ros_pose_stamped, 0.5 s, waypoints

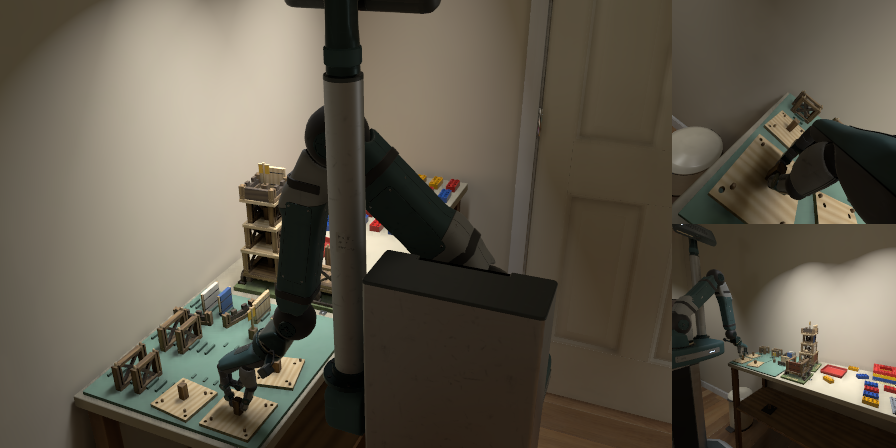R -1 442 43, -9 3 -100, 3 100 3, 2, tips 15 34 125, 16 59 126, 7 43 74. Base. Camera -866 -198 931, 81 39 -44, 42 -91 -3
pose: {position: {x: -0.0008, y: 0.4418, z: 0.0432}, orientation: {x: -0.014, y: -0.999, z: -0.015, w: 0.047}}
gripper: {position: 0.0021}
thumb: {thumb_x: 0.0152, thumb_y: 0.0340, thumb_z: 0.1249}
index: {index_x: 0.0159, index_y: 0.0590, index_z: 0.1261}
middle: {middle_x: 0.0065, middle_y: 0.0432, middle_z: 0.0737}
base: {forward: 0.0000, left: 0.0000, turn_left: 0.000}

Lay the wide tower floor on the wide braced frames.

pose: {position: {x: 0.0012, y: 0.4415, z: 0.0675}, orientation: {x: -0.014, y: -0.999, z: -0.015, w: 0.047}}
gripper: {position: 0.0000}
thumb: {thumb_x: 0.0162, thumb_y: 0.0461, thumb_z: 0.1214}
index: {index_x: 0.0179, index_y: 0.0474, index_z: 0.1228}
middle: {middle_x: 0.0065, middle_y: 0.0433, middle_z: 0.0684}
